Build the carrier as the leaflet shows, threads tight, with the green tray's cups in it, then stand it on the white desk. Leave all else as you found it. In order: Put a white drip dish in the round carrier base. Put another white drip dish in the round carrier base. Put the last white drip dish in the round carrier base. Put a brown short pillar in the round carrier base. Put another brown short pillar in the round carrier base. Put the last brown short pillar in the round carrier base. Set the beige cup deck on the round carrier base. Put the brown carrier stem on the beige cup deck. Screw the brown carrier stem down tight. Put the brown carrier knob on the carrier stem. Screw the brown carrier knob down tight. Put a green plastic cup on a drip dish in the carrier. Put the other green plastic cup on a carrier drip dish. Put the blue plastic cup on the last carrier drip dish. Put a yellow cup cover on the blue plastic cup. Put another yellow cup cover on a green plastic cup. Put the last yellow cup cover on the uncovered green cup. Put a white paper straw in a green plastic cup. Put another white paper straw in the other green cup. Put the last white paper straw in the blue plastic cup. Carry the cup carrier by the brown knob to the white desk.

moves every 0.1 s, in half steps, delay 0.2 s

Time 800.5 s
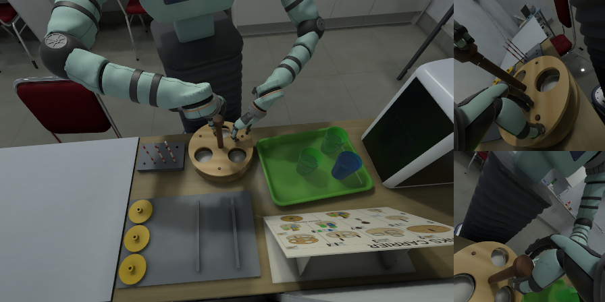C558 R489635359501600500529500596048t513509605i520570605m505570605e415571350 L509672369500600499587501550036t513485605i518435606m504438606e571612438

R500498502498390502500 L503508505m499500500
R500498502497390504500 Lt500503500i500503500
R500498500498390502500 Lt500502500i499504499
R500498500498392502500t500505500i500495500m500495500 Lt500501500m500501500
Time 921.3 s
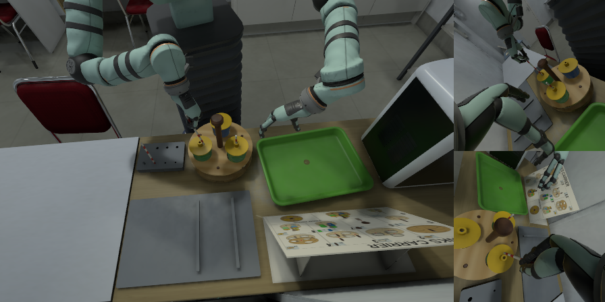C558 R469628351472595512565528429000t513535604i520542606m505542606e397600380 L534624338500600500599500511080t513510603i517412605m503410606e566570409

R507486507498500516500
R513490508499500522500
R515492508498500524500e549492483
R509496507498500516500
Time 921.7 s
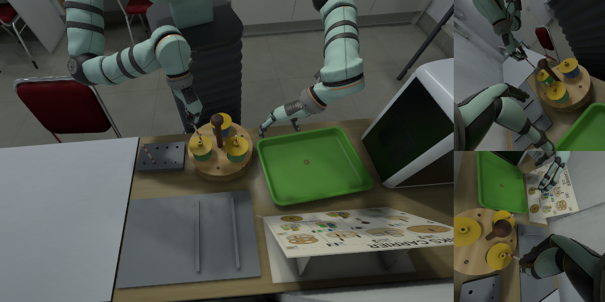C558 R470625352462592511561534429000t513535604i520542606m505542606e403598376 L534624338500600500599500511080t513510603i517412605m503410606e566570409

hold
hold
R498496502500500500500
hold
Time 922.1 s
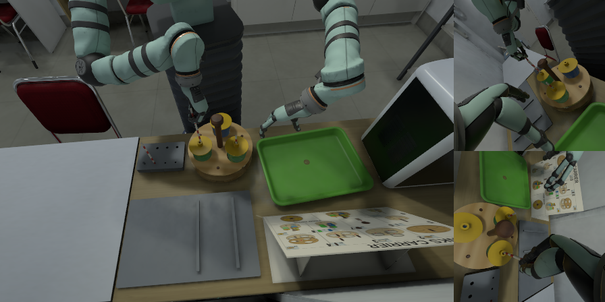C558 R472625353456589510559537428000t513535604i520542606m505542606e407597375 L534624338500600500599500511080t513510603i517412605m503410606e566570409

hold
hold
hold
hold
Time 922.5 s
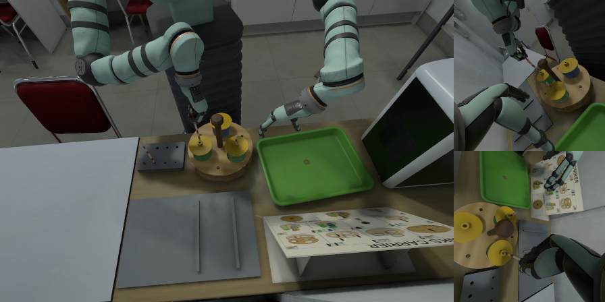C558 R472625353456589510559538428000t513535604i520542606m505542606e407597375 L534624338500600500599500511080t513510603i517412605m503410606e566570409

hold
hold
hold
hold
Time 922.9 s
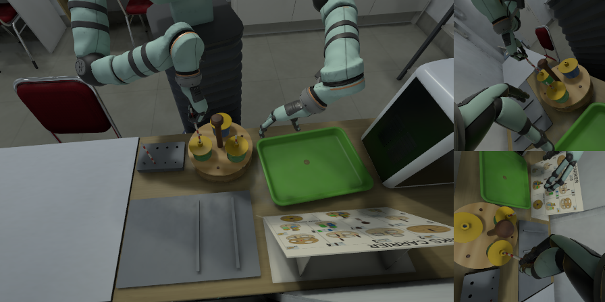C558 R472625353456589510559538428000t513535604i520542606m505542606e407597375 L534624338500600500599500511080t513510603i517412605m503410606e566570409

hold
hold
hold
hold
